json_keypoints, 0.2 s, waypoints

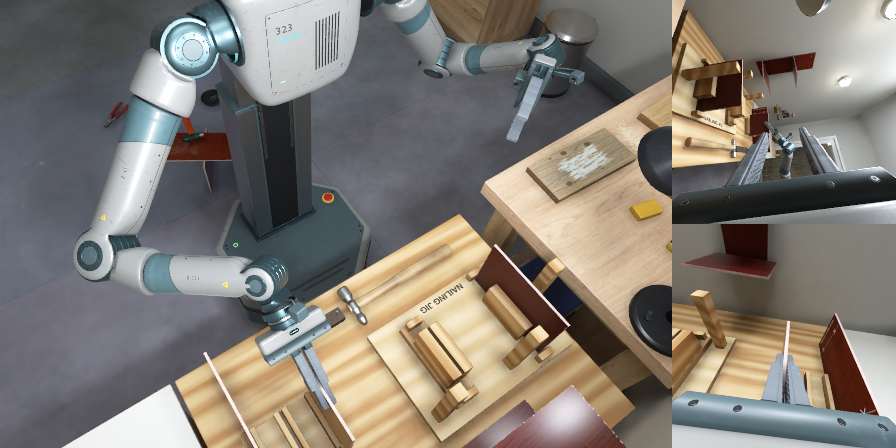R 702 -313 970, 82 0 -58, 1 -100 1, 5. L 464 322 1130, 53 -85 0, 0 0 100, 57. Base. Camera 897 -455 1987, -43 31 -85, 54 84 3
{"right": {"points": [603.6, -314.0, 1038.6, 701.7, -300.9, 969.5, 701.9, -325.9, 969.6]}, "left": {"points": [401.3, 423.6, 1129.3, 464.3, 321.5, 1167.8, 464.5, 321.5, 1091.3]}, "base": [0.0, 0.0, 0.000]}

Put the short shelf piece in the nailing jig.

{"right": {"points": [604.2, -292.1, 1096.6, 702.3, -281.2, 1027.5, 702.5, -301.3, 1027.6]}, "left": {"points": [401.0, 423.5, 1129.4, 463.9, 321.5, 1167.9, 464.1, 321.4, 1091.3]}}
